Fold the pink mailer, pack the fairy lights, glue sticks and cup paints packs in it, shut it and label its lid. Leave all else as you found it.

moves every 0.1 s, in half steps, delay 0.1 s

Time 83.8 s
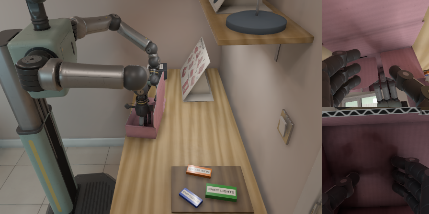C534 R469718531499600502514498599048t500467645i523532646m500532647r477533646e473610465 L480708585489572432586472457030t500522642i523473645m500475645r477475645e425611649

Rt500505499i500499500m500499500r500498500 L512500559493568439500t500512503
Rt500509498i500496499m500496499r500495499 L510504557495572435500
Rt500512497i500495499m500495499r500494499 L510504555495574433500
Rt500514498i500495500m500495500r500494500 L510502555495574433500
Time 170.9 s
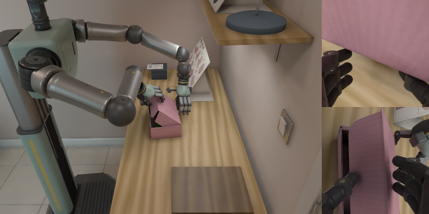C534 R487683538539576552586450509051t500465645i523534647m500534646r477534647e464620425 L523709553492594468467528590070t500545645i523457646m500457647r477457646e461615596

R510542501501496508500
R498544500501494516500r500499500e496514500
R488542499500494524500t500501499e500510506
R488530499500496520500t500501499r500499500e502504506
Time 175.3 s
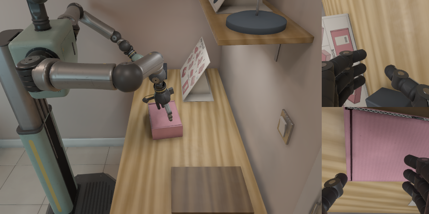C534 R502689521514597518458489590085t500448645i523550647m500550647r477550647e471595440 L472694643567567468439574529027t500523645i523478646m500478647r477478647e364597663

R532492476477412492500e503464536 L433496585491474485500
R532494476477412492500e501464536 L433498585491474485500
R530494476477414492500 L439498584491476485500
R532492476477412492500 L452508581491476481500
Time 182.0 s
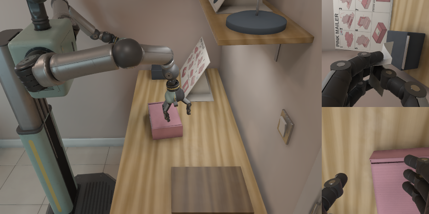C534 R515687512513599501401513489085t500448645i523550647m500550647r477550647e471581452 L455671681592537486462593501000t500505643i523502644m500492647r477498644e347586658

Rt500508500i500494500m500494500r500494500 L524496448i500501500m500512495r500501500
Rt500511500i500490500m500490500r500491500 L540498421500498500500
Rt500510500i500489500m500489500r500489500 L545498413500496500500
Ri500488500m500488500r500489500 L547498413
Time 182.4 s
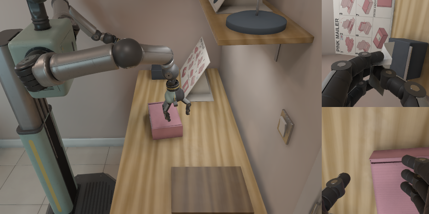C534 R515686511513599501401514489074t500454645i523545647m500545647r477545647e471581452 L460671672592537487462593500000t500505643i523503644m500492647r477499644e348586658

Rt500505500i500488500m500488500r500488500 L547498415500498500500t500493497m500513494
Rt500506500i500488500m500488500r500488500 L545500415500498500500
Rt500508500i500488500m500488500r500488500 L543498415
Rt500510500i500488500m500488500r500488500 L543496413500498500500
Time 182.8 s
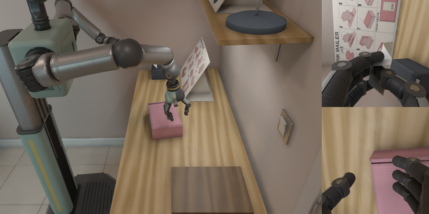C534 R515687511513599501401513489051t500462645i523530647m500530647r477530647e471581452 L472671651592537489462593499000t500505643i523503644m500492647r477499644e354589661

Rt500512500i500488500m500488500r500488500 L545498413500496500500
Rt500513500i500495500m500495500r500494500 L543498413
Rt500513500i500494500m500494500r500494500 L539498413500498498500
Rt500502499i500498499m500498499r500497499 L535498412
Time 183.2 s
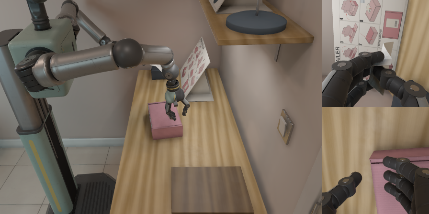C534 R515687511513599501401513489029t500472645i523519647m500519647r477519647e471581452 L481671635592537490462593499000t500505643i523503644m500492647r477499644e361594663

Rt500506498i500494499m500494499r500493499 L533498410500498500500
Rt500503500i500498500m500498500r500498500 L529498410500496500500
Rt500505500r500499500 L525498406t500494498m500514494
L521498403502498500500
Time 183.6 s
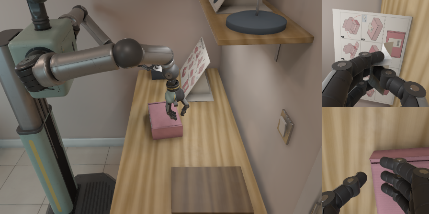C534 R515687511513599501401513489018t500479644i523515646m500515646r477514647e471581452 L489671616593537492463593498000t500505643i523503644m500492647r477499644e373604664

Rt500503499i500498499m500498499r500498499 L519498403502496500500
Rt500508497i500495498m500494498r500495498 L515498405e586560482
Rt500501500i500499500m500499500r500500499 L511498405500498500500i500501499m500515493r500501499e590564473
Rt500504499i500499500m500499500r500499500 L508498400500498498500e593574461
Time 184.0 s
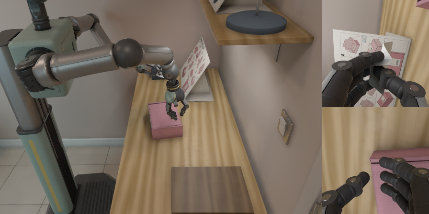C534 R515687511513599501401513489013t500483644i523514646m500514646r477513646e471581452 L494671595593537495462593497000t500505644i523503644m500492647r477499644e390616662

Rt500498501i500502501m500503501r500503501 L505498402500496498500e594588445
Ri500502501 L508498400e596596427
Rt500498501 L507498402
L505498406500498500500e566610393
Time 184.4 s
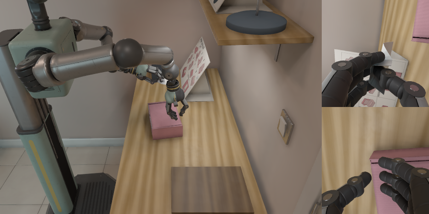C534 R515687511513599501401513489011t500485644i523514646m500514646r477514646e471581452 L496671574593537496463593496000t500505644i523504643m500492647r477500644e410634651

L503500414500496500500e535624384
L502498418e487636375
L503496412502496498500e451646350
L505498410e438624335
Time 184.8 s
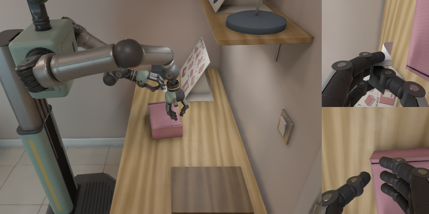C534 R515687511513599502401513489013t500483645i523515647m500515646r477515646e471581452 L498672553593538497462592495000t500505644i523504643m500492647r477500644e414668618

L505500406502496498500e442592335
R500500502 L505504410500496496500e449560354
R499508534500498500500 L501524436e445536408
R499516572500494500500 L495546463500498494500e435524459
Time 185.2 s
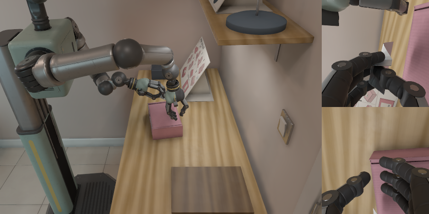C534 R515687511513599502401514489013t500483645i523515647m500515646r477515646e471581453 L499672535593537500463593495000t500505644i523504643m500492647r477500644e404682592

R497520586 L489554487501500492500e431516491
R494520576498498498500 L482554497501502492500e441510508
R491520564 L476550496501502492500t500489495i500500501m500511496
R489518563 L473544486501504492500t500489494
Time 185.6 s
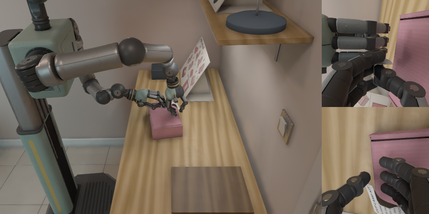C534 R515691526513599501402513486013t500483645i523515647m500515646r477515646e472586467 L497684532594533502467594495000t500506645i523504643m500492647r477500644e390686586

R488510547 L473538482501504492500t500487493r500496503
Rr500504501 L475532484500504494500t500489494r500499502
Rr500504501 L483520493500502496500r500502500
R498498500 Lt500494497i500498501m500511496r500501500
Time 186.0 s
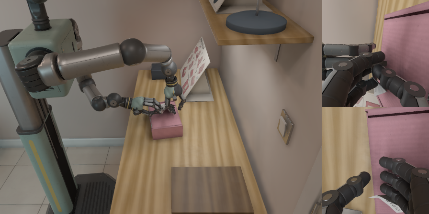C534 R513694535513599502402514486013t500483645i523515647m500515646r477515646e472589475 L491693530596528502472596495000t500504644i523504644m500490649r477499644e383686590

Li500499501
R500498498
Li500499500
hold
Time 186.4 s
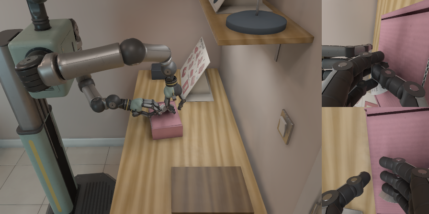C534 R513694535514599501402514486013t500483645i523515647m500515646r477516647e472589475 L491694529596528501473596496000t500504644i523503645m500490649r477499644e383686590

R498496498r500499500
L498498500
R498496498
hold
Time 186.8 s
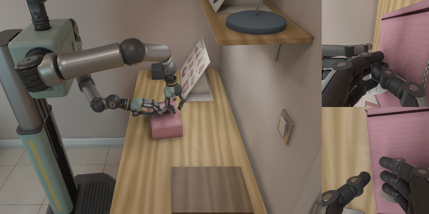C534 R513694535514599501402514486013t500483645i523515647m500515646r477516647e472589475 L491693530596528501473596496000t500504644i523503644m500491649r477499644e383686590

Rr500498500 L498498500
hold
R501494490
R506484468
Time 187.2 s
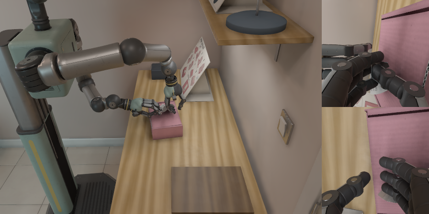C534 R513694535514599501402514486013t500483645i523515647m500515646r477516647e472589475 L491693530596528501473596496000t500504644i523503644m500491649r477499645e383686590

R512480449 L498488500500502500500
R515482437 L500468500498506502500
R513484431 L502456500496514506500
R511486431r500498499 L504462502492522505500
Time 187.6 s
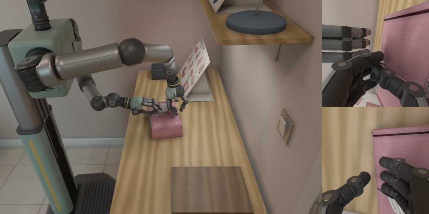C534 R516691525514599502402514486013t500483645i523515647m500515646r477515647e472586466 L491690530596528499472596496000t500504644i523503644m500491649r477498645e384686592

R508492444 L504470504490526503500t500494497i500501500
R504496472500500500500 L504480506488530503500t500492496m500511495
R503498492500500500500 L502484506488530503500t500491495i500502499m500512495r500502499
Rr500493498 L499488508488528503500e528446602
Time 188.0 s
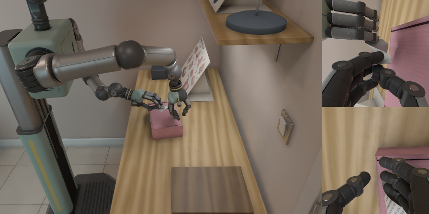C534 R518689514514599502402514486013t500483645i523515647m500515646r477519648e472584456 L493684530592531476467594495000t500504644i523503644m500491649r477499645e389679614

L500490506488528503500t500491495
Rr500492497 L502490504490530503500
L502490502490530503500
Rr500492498 L502490502488530505500t500491496
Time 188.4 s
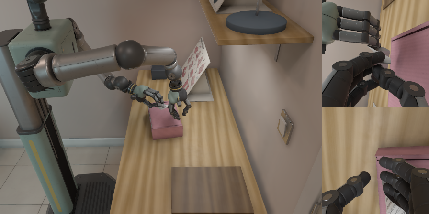C534 R518689514513599502402514486013t500483645i523515647m500515646r477517647e472584456 L494682530586530458465593494000t500504643i523504644m500491649r477501644e393670628

L502492504488530505500
L502490504488530503500m500513495
L500492502490524503500
hold
